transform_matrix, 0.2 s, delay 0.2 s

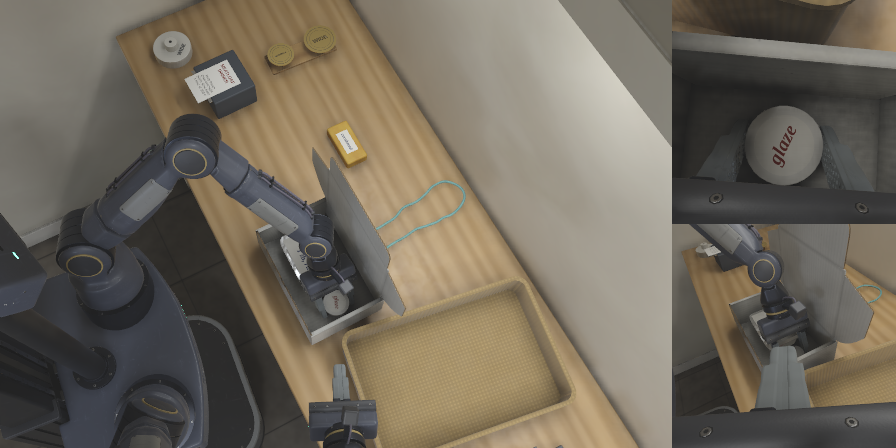R 421 -244 301, 30 84 -45, 94 -34 0, 0. L 498 -62 22, 4 -44 -90, -100 -9 0, 57. Base. Camera 305 -428 1571, 16 33 -93, 92 -38 2
right matrix: 0.157 0.940 0.303 0.421 0.426 -0.341 0.838 -0.244 0.891 -0.002 -0.454 0.301; gripper: 0.000
left matrix: 0.084 -0.996 0.036 0.498 -0.895 -0.091 -0.438 -0.062 0.439 0.005 -0.899 0.022; gripper: 0.057
base: 0.000 0.000 0.000

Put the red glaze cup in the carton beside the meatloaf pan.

right matrix: 0.157 0.940 0.303 0.420 0.427 -0.341 0.837 -0.244 0.890 -0.002 -0.455 0.301
left matrix: 0.084 -0.996 0.036 0.498 -0.895 -0.091 -0.437 -0.062 0.439 0.005 -0.899 0.022; gripper: 0.078
